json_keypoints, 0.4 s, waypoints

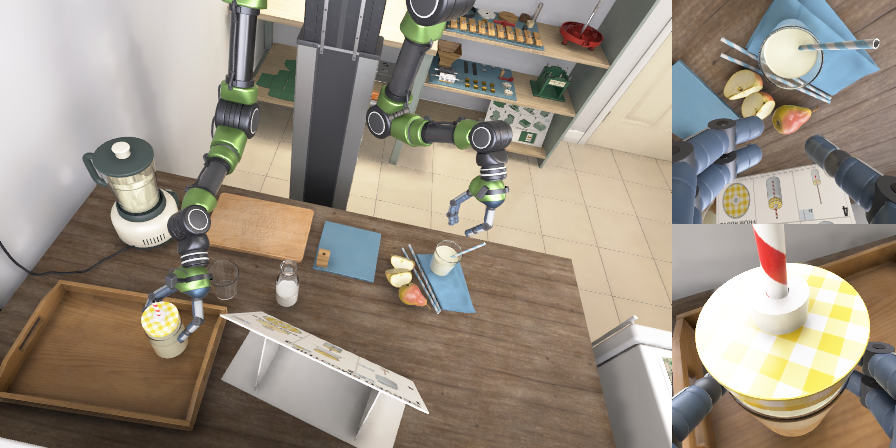R 735 -229 108, 77 -27 -57, -33 -95 0, 70, tips 0 -41 145, 12 45 147, -12 45 147. L 359 416 219, 26 -22 -94, 64 77 0, 30, tips 0 24 145, 12 -23 146, -12 -23 147. Base. Camera 1080 94 1010, -63 0 -78, -15 98 12
{"right": {"points": [641.7, -196.9, 177.1, 749.2, -186.9, 108.2, 720.0, -271.5, 108.4], "thumb": [0.0, -41.4, 144.9], "index": [11.5, 45.4, 146.7], "middle": [-11.5, 45.1, 146.5]}, "left": {"points": [327.4, 442.3, 331.3, 375.0, 434.9, 218.6, 342.9, 396.4, 218.7], "thumb": [0.0, 24.1, 145.2], "index": [11.5, -23.0, 146.3], "middle": [-11.5, -23.1, 146.9]}, "base": [0.0, 0.0, 0.000]}

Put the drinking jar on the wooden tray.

{"right": {"points": [640.7, -196.5, 174.2, 745.7, -193.5, 105.3, 721.3, -264.2, 105.5], "thumb": [0.0, -1.2, 132.2], "index": [11.5, 9.5, 139.7], "middle": [-11.5, 9.2, 138.5]}, "left": {"points": [326.9, 442.7, 331.3, 374.6, 435.2, 218.6, 342.5, 396.8, 218.7], "thumb": [0.0, 24.2, 145.1], "index": [11.5, -23.3, 146.4], "middle": [-11.5, -23.2, 146.8]}, "base": [0.1, 0.0, 0.000]}
